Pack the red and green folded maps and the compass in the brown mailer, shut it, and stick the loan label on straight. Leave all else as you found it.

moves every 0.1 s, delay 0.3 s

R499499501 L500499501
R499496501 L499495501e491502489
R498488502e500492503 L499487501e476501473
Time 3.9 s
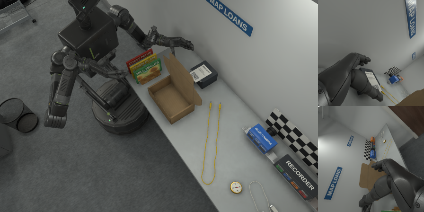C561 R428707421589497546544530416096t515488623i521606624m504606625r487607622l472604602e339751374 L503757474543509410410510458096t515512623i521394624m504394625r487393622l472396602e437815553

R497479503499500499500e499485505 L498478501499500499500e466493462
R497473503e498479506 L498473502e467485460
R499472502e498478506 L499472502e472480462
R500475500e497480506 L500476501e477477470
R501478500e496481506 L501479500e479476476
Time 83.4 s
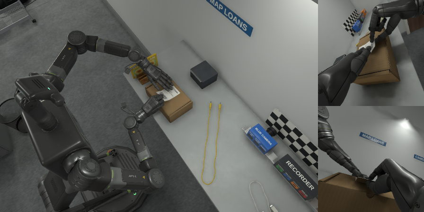C561 R471771410557548567553417514000t515540623i517550625m507545563r490543556l478542551e458778300 L463783436511599493419513558030t556396574i527355595m505347603r482356598l460378587e366718466

R500498499t500499500i500501500 L504506491501500502500m498504503
R500497499t500499500i500501500 L505506488500500502500m498502501
R500497499t500498500i499502500 L505506488500500502500m499504503
R500497499t500497500i499503500 L506506487501501502500m500502500r500501501
R500497499t500493500i499508500m500500502r500499501l500499501 L506505487501501502500m501505503
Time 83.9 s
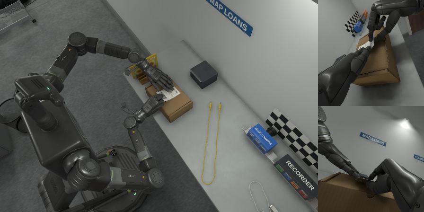C561 R471771410557548567553417514000t515538624i517551625m507545563r490543556l478542551e458778300 L464784435514599491419516557031t556396574i527355595m504345600r482355597l460378587e366720465

Rt501492500i499509500r500499502 L505505487501501502500t499500501i500501501m502503501r500501502e512497495
Rt503493500i499508500m500499507r500499505l500499504 L504505488501501501500i500501500m502501499e510497496
Rt502495500m500499504r500499504l501499504 L502504491501501502500i500501501m502502500
Rt503497501m500497505r500499507l501499506 Li500501501m501502501r500501502l500499498
Rm500499504 Lt501500500i500502503m501502503r501501502
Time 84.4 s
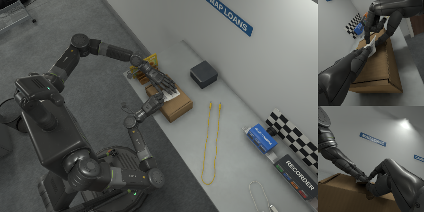C561 R471770410557548567553417514007t514530624i516559625m507545565r490542557l478541551e458778300 L468785430516598489420519556031t555396574i527355595m503345598r482354596l460378586e370721464

Rr500499505l500499504 Lm502502504
Rt503500500r500500502l500500502 Li500503503r501503504
R497499498t503501500m499501502 L499504498m502503505r501503503
R494498496t503502500 L499506498t501500500i501502502
R491497494 L498507498i501503503m501503505r501503503
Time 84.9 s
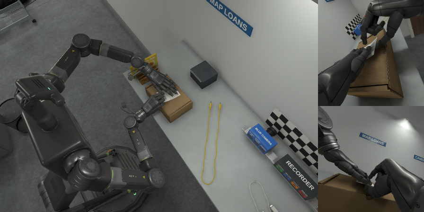C561 R471770410557548567553417514011t514526625i515562625m507543572r490540565l479539559e458778300 L468786429516598489420520556031t556396575i526355596m504345598r482353596l461379588e370721464

R488496492t502501500m500500501 Lr500503503
R489495490t502499500i500502501e500500495 Lm498504505r498502502
R490494487 Lt499500500i499503503m497504505
R492493483t502496499i499504500 L496506499t498500500i498503503m496504505r496502501
R495493479t502496499 L490504495501499504500i497503504m496503505r495502501
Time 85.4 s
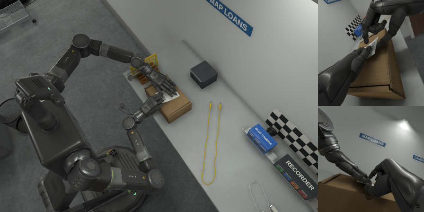C561 R468769408557548567553416514009t515528625i515562625m506543574r490540566l479539559e458778299 L469786428518598488421521557030t557396574i528357597m508345599r486355598l461379588e370722464

R498493478t501494499i499504499 L485504491m497504506r495502500
R498493478t500494500i500504500 L483504489501500503500m499505507r497501499
R497492478t499494500i500506500 L481505488i499501502m501507507r500501499
R498492478t499497500e504493481 L481505488501500502500t500499500i500501501m503508508r501502500e494489502
R501492476t499497500i500505500e505490479 L481505489m503506507r501499497e495489502
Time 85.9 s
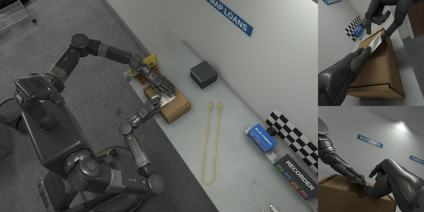C561 R466766399557548567553417514017t517522624i515567625m506543574r490540566l479539559e458778291 L465786426518598488420521556030t555396574i526357598m501345600r480355597l461379588e367720465

R504492474e505488475 L482504491500501502500i501501501m504506507r501497496e494492502
R507491472t499495500i500505500 L484504497i501501501r502498500e491497503
R511490471 L486503506t501501500m505505506r502498500
R515490469t499494500i500505500 L486503513m506506507r501500502
R517491467t499495500i500504500 L487503515t500501500r501502503
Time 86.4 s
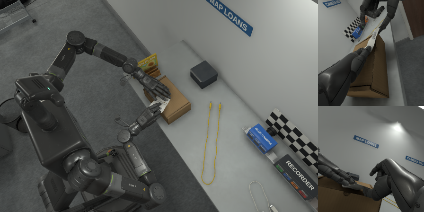C561 R467763387557548567553417514027t516517624i515574625m506543574r490540566l479539559e461772278 L458786421519597487420523556030t555396574i526356597m500345600r481354593l461379587e362717467

R519490466t500493500i500505500 L488503516m502508508r500502503
R519491465t500494500i500504500e500464458 L488503517m500508509
R520490466t500493500i500505500 L490503514t499499500m499508509
R520490466t500494500 L493503508m498508509
R516492474 Lm498508508r500502502
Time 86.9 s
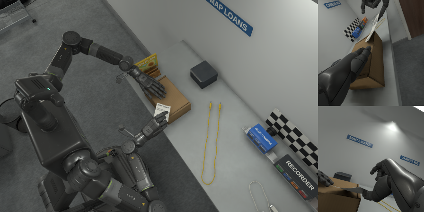C561 R476758370557548567553417514039t515508624i515581625m506543574r490540566l479539559e462758257 L452786426519597487421523557030t555397574i527357597m508345600r482354596l461379587e354720469

R507496487 Lt501500500m497508508
Rt500501500 Li499501501m497508508
Lm496509509
R500499501t500503500
Rt500503500 Li500501501
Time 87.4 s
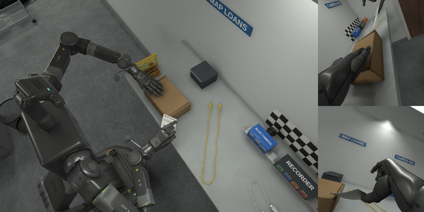C561 R484755358557548567553417514048t515501624i515585625m506543574r490540566l479539559e460746245 L450786429518597487421523557029t555396574i527357597m507346600r482355597l461378587e353720469

Lm496509510l499498497
Rt500502500 Lr500501502
Rt501502500 Lm496510510
Li501500500r501502502
Lm495510510r501501501
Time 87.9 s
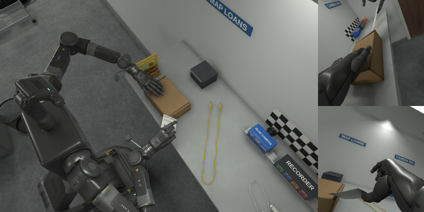C561 R484755358557548567553417514044t515504624i515585625m506543574r490540566l479539559e460746245 L450786429519597487421523557029t556396574i526357597m506346601r482355597l460378587e353721469

L498504503
L498500503i500499499r501501501
Rt500501501 L498490503
L499484499501499502500e501483500
Rt499500500 L499485491r500499499
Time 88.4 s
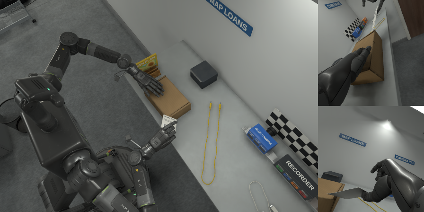C561 R484755358557548567553417514043t515506624i515585625m506543574r490540566l479539559e460746245 L450786429519597487421523557029t556396574i527357597m505346601r482355597l460379587e353720469

L500491483m501499499
L501497479m503493493
L501504481m503492492
L500509489500499500500m502494494
L499513496
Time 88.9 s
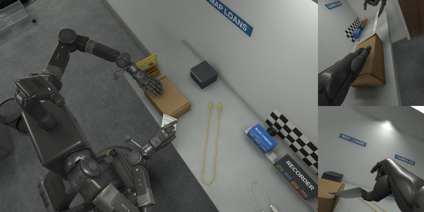C561 R484755358557548567553417514042t515506624i515585625m506543574r490540566l479539559e460746245 L450781424517598488420521557025t556396574i527356597m501354610r483355598l460379587e355714469

L499514500
Rt500499500 L499511500
L499506500m500501501
Lr499501500
Rt501500500
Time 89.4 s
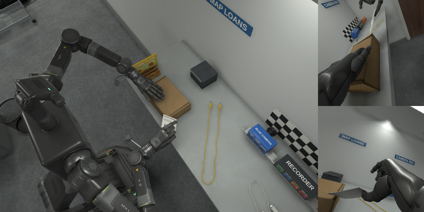C561 R484755358557548567553417514043t515506624i515585625m506543574r490540566l479539559e460746245 L451786420518598488420521556030t556396574i527356597m504345600r483355597l460379587e357716468

Rt501500500 Li500501501m501504504r499502502
Rt502500500 Lm501504505
Lm501504505r500500501
Rt502496500i500504500 L499501500i500501501r500502502
Rt501489499i500509500 L499491500m500505506r500502503
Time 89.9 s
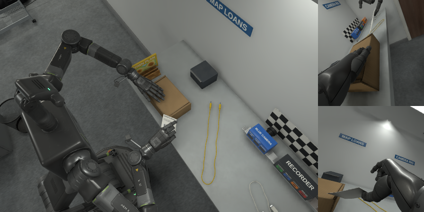C561 R484755358557548567553417514043t515506624i515585625m506543574r490540566l479539559e460746245 L451787420519597487420523556030t556396574i527356596m504345599r482354596l460378587e357716468

Rt501482498i500514500 L497479500e499481499
Rt500479495i500516498 L492471499m501504504r500501501e493479500
Rt501484494 L485469499m500499499r500500499e483479502
Ri500506499 L475470497i500499500m500497497
Rt500499499 L467469497
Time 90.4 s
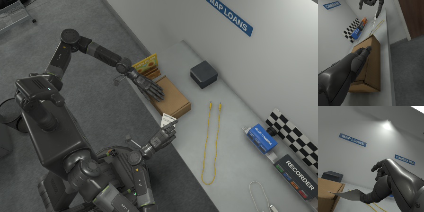C561 R484755358557548567553417514063t517492623i515597625m506543574r490540566l479539559e460746245 L450781420517598488420521556028t556396574i527357597m504349605r482356599l460378587e356711468

Rt499505502 L463471496
Rt500507503 L461471496
Rt498508504 L460471495
Rt499508503 L462473495e460497497
Rt500507503 L475482496
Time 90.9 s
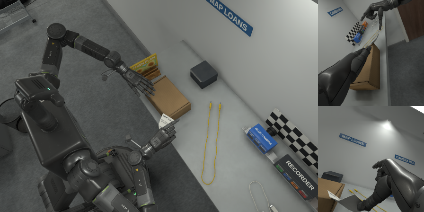C561 R484755358557548567553417514076t518483620i515606624m506543574r490540566l479539559e460746245 L436766418517598488420521556030t556396574i527356597m504346602r482356597l460378587e338704469

Rt504505501 L490492498
Rt503503500
Rt501501500
Rt499498499
Rt499497499
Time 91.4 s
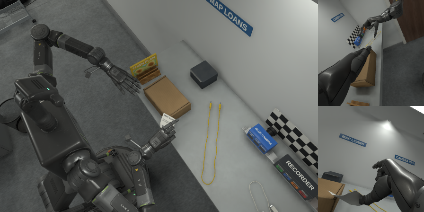C561 R484755358557548567553417514065t519494624i515606624m506543574r490540566l479539559e460746245 L423757416517598488420521556029t556396574i527356597m504346602r482356597l460378587e326703468

hold
R499499501 L500501501
R500500502 L501501502
hold
hold
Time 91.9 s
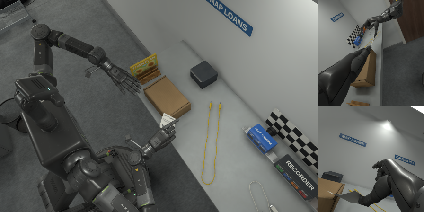C561 R484755358557548567553417514067t518492623i515606624m506543574r490540566l479539559e460746245 L423757416517598488420521556029t556396574i527356597m504346602r482356597l460378587e327703468

R499499500
hold
Rt499500500
hold
hold
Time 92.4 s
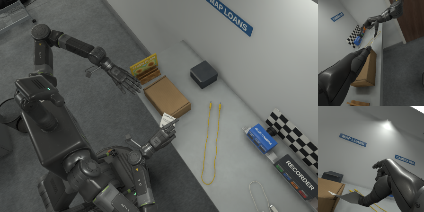C561 R484755358557548567553417514067t518492623i515606624m506543574r490540566l479539559e460746246 L423758417517598488420521556029t556396574i527356597m504346602r482356597l460378587e327703468

Rt499500500
hold
hold
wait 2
Rt499500500
hold
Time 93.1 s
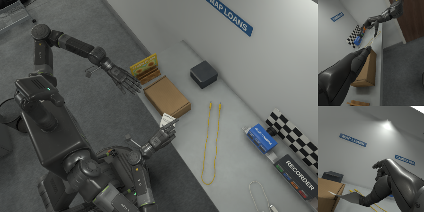C561 R484755358557548567553417514067t517492623i515606624m506543574r490540566l479539559e460746246 L423758417517598488420521556029t556396574i527356597m504346602r482356597l460378587e327703468

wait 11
R500499500
hold
hold
hold
hold
hold
hold
hold
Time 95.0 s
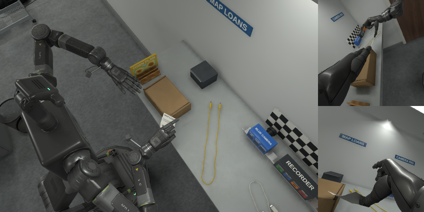C561 R484755358557548567553417514067t516492623i515606624m506543574r490540566l479539559e460746246 L423758417517598488420521556029t556396574i527356597m504346602r482356597l460378587e327703468

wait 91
R499500500t499501500i500497501 L505501507
R499502500t499504501i500495502 L511504514
R498503500t499503501 L514505517
Rt499504502i500495501 L514505517
R498502500 L513505517
R498502500t500505502i500499500 L513505517
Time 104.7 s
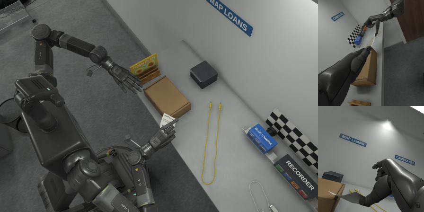C561 R483755358557548567553417514064t515494623i515602625m506543574r490540566l479539559e460747246 L426759420517598488420521556029t556396574i527356597m504346602r482356597l460378587e329705468

R498502500t500501500i500499500 L513505517e508502501
R498502499t500505500i500495501m500500499r500500499l500500499 L514505517e510501501
R498502499t500508501i500490502m500500497r500500497l501500497 L514504517e511501501
R499502499t500506501i500494502 L513504517
R499502500t500506501i500494501m500500497r500500497 L513504518
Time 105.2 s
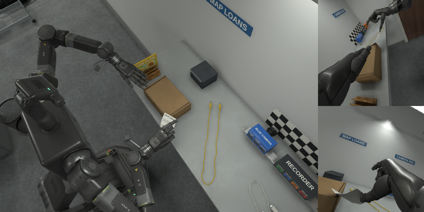C561 R483757358557548567553417514057t515498625i515598626m506543574r490540566l479539559e460748246 L433762430517598488420521556029t556396574i527356597m504346602r482356597l460378587e333706469

R498502500t500501500i500499500m500500497r500500497l501500498 L513506517
R498502500t500503500i500497500m500500497l500500498 L514505517
R498502500t500499500i500502500m500500497r500500497l500500498 L514505517
R498502500t500502500i500498500m500500497r500500497l500500498 L513504517
R498502499t500498500i500502500m500500497l500501498 L513505517
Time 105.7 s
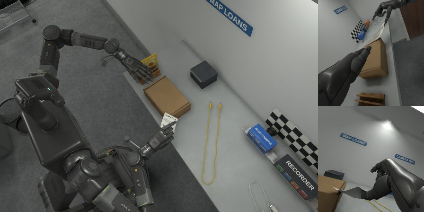C561 R482758358557548567553417514045t515506626i515589628m506543569r490540561l479539556e460748246 L440765439517598488420521556029t556396574i527356597m504346602r482356597l460378587e339709470

R498502499t500502500i500498500m500500497r500501498l500501498 L513504517
R498502499t500498500i500502500m500500497r499501498l500501498 L512504516e513502499
R497501500t500502500i500498500m500501498 L508502510
R497501500t500498500i500502500r499501499l500501499
R497502500t500502500i500498500m500501499
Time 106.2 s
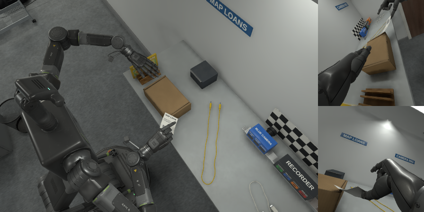C561 R481760358557548567553417514044t515506626i515588628m506543565r491541558l479540552e459749246 L447767448517598488420521556029t556396574i527356597m504346602r482356597l460378587e345712470

R498502499t500498500i500502500m500501499r500502499
R498502499t500502500i500498500
R498502500t500498500i500502500
R498502500t500502500i500498500
R498502499t500498499i500502499
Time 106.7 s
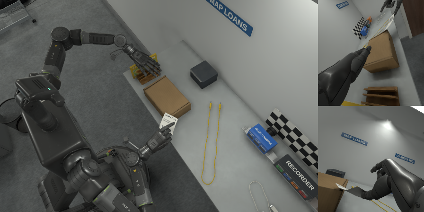C561 R480761358557548567553417514046t515506626i515590628m506545563r490542556l478541551e459750246 L448768450517598488420521556029t556396574i527356597m504346602r482356597l460378587e346712470

R498501499t500502500i500498500
R498501500t500498500i500502500
R498502500t500502500i500498500
R498502499t500498500i500501500 L500499500
R498502499t500502500i500498500
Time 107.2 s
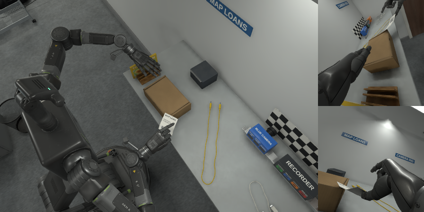C561 R479762358557548567553417514045t515506626i515589628m506545562r490543556l478541551e458751246 L448768450517598488420521556029t556396574i527356597m504346602r482356597l460378587e346712470

R498502500t500498500i500502500
R497502500t500502500i500498500
Rt500502500i500498500
R498500499t500503500i500497500
Rt500503500i500497500
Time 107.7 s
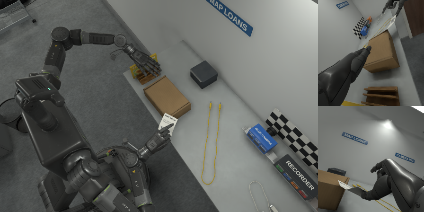C561 R478764358557548567553417514046t515506626i515589628m506545562r490543556l478541551e458752246 L448768450517598488420521556029t556396574i527356597m504346602r482356597l460378587e346712470

Rt500503500
hold
Ri500499499
Rt500501499i500499499
Rt500502499i500499499
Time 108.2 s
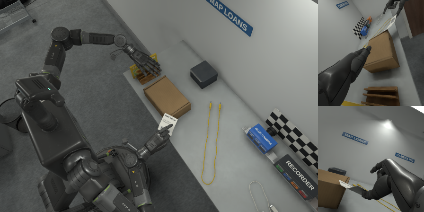C561 R478764358557548567553417514040t515510626i515585628m506545562r490543556l478541551e458752246 L448768450517598488420521556029t556396574i527356597m504346602r482356597l460378587e346712470

Rt500504499i500497499
Rt500507499i500493499
Rt500508499i500492499
Rt501512498i501488498
Rt500512498i501488498
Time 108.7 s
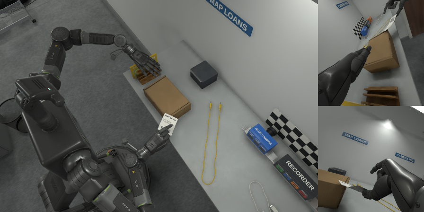C561 R478764358557548567553417514035t515513625i515581626m506545562r490543556l478541551e458752246 L448768450517598488420521556029t556396574i527356597m504346602r482356597l460378587e346712470

Rt500511498i501490498
Rt500508499i500493499
Rt500506499i500495499
Rt500505500i500495500
Rt500505500i500496500
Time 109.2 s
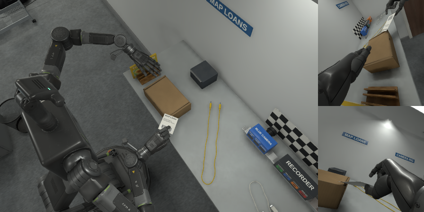C561 R478764358557548567553417514011t516529622i516565624m506545562r490543556l478541551e458752246 L448768450517598488420521556029t556396574i527356597m504346602r482356597l460378587e346712470

Rt500504500i500496500
Rt500505499i500495499
Rt500505499i500495499
hold
Rt500503500i500497499
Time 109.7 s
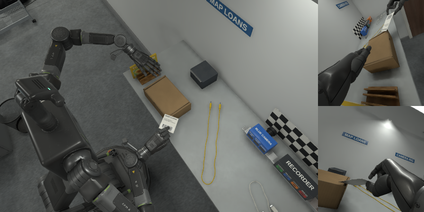C561 R478764358557548567553417514000t516537622i516559623m506545562r490543556l478541551e458752246 L448768450517598488420521556029t556396574i527356597m504346602r482356597l460378587e346712470

Rt500503500i500497500
R502495501t500501500i500499500
R506487504t500501500i500498500e507493503
R508479507t500502500i500497499
R509477509
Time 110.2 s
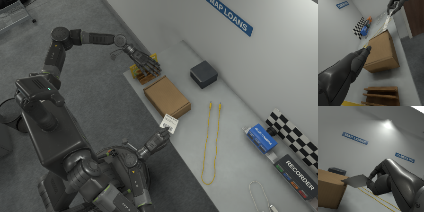C561 R478764358557548567553417514000t516541622i517555623m506545562r490543556l478541551e458752246 L448768450517598488420521556029t556396574i527356597m504346602r482356597l460378587e346712470

R507480513499502500500t500503499i500496499
R504483521499505499500t500504499i501496499
R501487529499508498500i501495499
R499491537498511498500t500504499
R496494541497513498500t500505498i500494498e509537576
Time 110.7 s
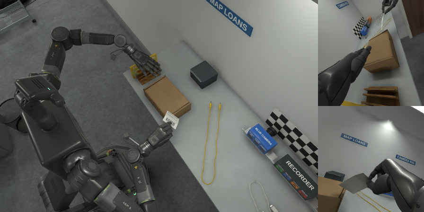C561 R482755363558548565554417514000t516542622i517554623m506545562r490543556l478541551e463753254 L448768450517598488420521556029t556396574i527356597m504346602r482356597l460378587e346712470

R493496544497514498500i501494498e504531581
R492497544497514497500t501506498e498524580
R490500543497514497500e491518576
R489501543498515497500e483517573
R489502542498515497500e473517569
